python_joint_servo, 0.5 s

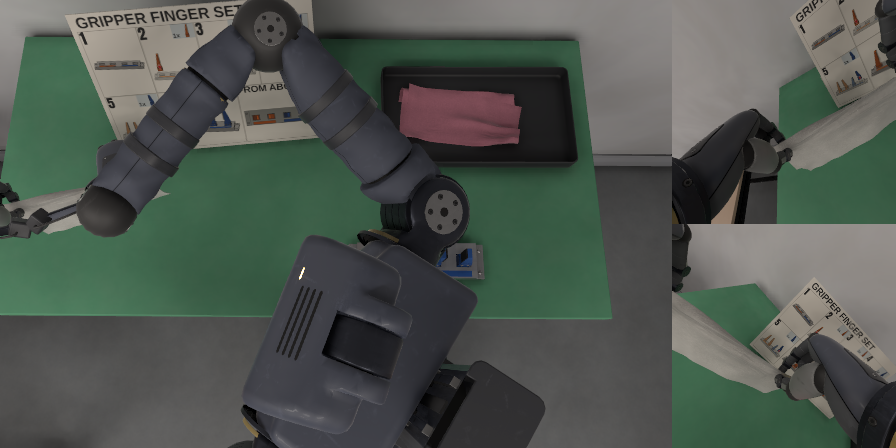R joints 116 12 -104 101 80 -101 123, 517 -34 193, 5 -4 -100, 77 -63 7, 0, tips 16 41 123, 16 57 124, 7 45 64, -10 42 57, -22 41 52. L joints 94 38 -81 86 86 -61 9, 641 117 193, 6 -5 -100, -77 64 -8, 0, tips 16 -45 123, 16 -60 125, 6 -45 64, -10 -42 57, -22 -42 52. Torso joints 594. Base. Camera 65 22 1040, 13 -21 -97, -83 -55 0
right.servo_j([2.032, 0.201, -1.809, 1.761, 1.404, -1.768, 2.153])
right.gripper.move(0.000)
right.move_thumb(0.016, 0.041, 0.123)
right.move_index(0.016, 0.057, 0.124)
right.move_middle(0.007, 0.045, 0.064)
right.move_ring(-0.010, 0.042, 0.057)
right.move_little(-0.022, 0.041, 0.052)
left.servo_j([1.642, 0.671, -1.417, 1.493, 1.507, -1.059, 0.153])
left.gripper.move(0.000)
left.move_thumb(0.016, -0.045, 0.123)
left.move_index(0.016, -0.060, 0.125)
left.move_middle(0.006, -0.045, 0.064)
left.move_ring(-0.010, -0.042, 0.057)
left.move_little(-0.022, -0.042, 0.052)
torso.move(0.594)
base.move(0.000, 0.000, 0.000)

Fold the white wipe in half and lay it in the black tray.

right.servo_j([2.032, 0.200, -1.809, 1.761, 1.405, -1.769, 2.155])
right.move_thumb(0.015, 0.045, 0.122)
right.move_index(0.016, 0.053, 0.123)
right.move_middle(0.007, 0.044, 0.063)
right.move_ring(-0.010, 0.042, 0.056)
left.servo_j([1.640, 0.670, -1.416, 1.487, 1.511, -1.060, 0.146])
left.move_thumb(0.016, -0.048, 0.122)
left.move_index(0.016, -0.056, 0.123)
left.move_ring(-0.010, -0.043, 0.057)
left.move_little(-0.021, -0.041, 0.052)
